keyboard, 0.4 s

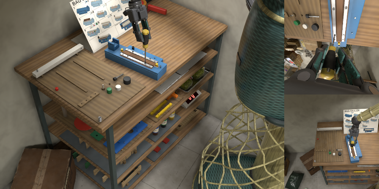R 11 1056 1477, 25 90 -36, 81 2 59, 31. Base. Camera 1276, 0 70 71, 100 0 0

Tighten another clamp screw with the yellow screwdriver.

> d11 w3 e35 x31
